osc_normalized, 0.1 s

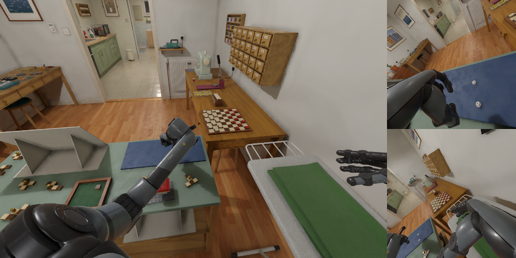R 506 -163 396, -2 88 -47, 96 -11 -25, 96, tips 17 -13 122, 29 106 123, 6 107 125, -18 107 121. L 582 437 113, -1 -2 -100, -33 -94 2, 12, tips 17 -27 107, 26 -68 109, 6 -44 75, -13 -40 67. Camera 126 43 684, 69 39 -60, 49 -87 0

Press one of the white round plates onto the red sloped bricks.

[0.000, 0.000, 0.000, 0.000, 0.000, 0.000, -1.00, 0.000, 0.000, 0.000, 0.000, 0.000, 0.000, 0.000, 0.000, 0.000, 0.000, 0.000, 0.000, 0.120, 0.057, -0.045, 0.002, -0.004, 0.039, 0.82, 0.001, -0.005, -0.006, -0.005, 0.022, 0.002, 0.000, 0.000, 0.000, 0.000, 0.000, 0.000]
